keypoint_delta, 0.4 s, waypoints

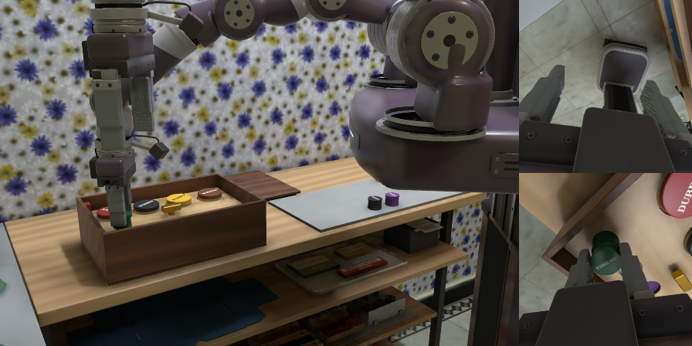R -269 371 942, 0 100 0, 0 0 100, 34. L -170 146 668, 0 100 0, 14 0 99, 94. Camera 484, 0 29 96, 100 1 0

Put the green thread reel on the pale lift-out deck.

R500524499500500515500500489 L500500501
